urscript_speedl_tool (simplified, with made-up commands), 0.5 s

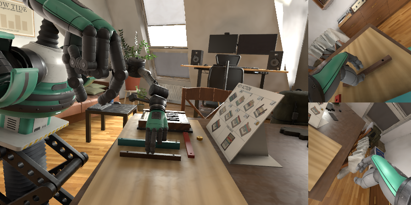R -85 50 290, 1 100 0, 99 -1 -15, 21, tips 15 29 125, 24 65 126, 7 65 126, -10 40 66, -21 39 60. L 5 306 678, 0 100 -6, 4 6 100, 18, tips 15 -32 124, 23 -64 125, 7 -65 125, -10 -40 66, -22 -39 59. Base. Camera 352, 1 20 98, 100 -5 0

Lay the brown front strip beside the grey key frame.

right: speedl(in_tool([0.000, 0.000, 0.000, 0.00, 0.00, 0.00]), a=5)
right: rq_move(199)
right: set_thumb([0.000, 0.000, 0.000])
right: set_index([0.000, 0.000, 0.000])
right: set_middle([0.000, 0.000, 0.000])
right: set_ring([0.000, 0.000, 0.000])
right: set_little([0.000, 0.000, 0.000])
left: speedl(in_tool([0.000, 0.001, 0.024, 0.00, 0.00, 0.00]), a=5)
left: rq_move(202)
left: set_thumb([0.000, 0.005, 0.000])
left: set_index([0.000, -0.003, 0.000])
left: set_middle([0.000, -0.001, 0.002])
left: set_ring([0.000, -0.002, 0.001])
left: set_little([0.000, 0.000, 0.000])
set_base([0.000, 0.000, 0.000])
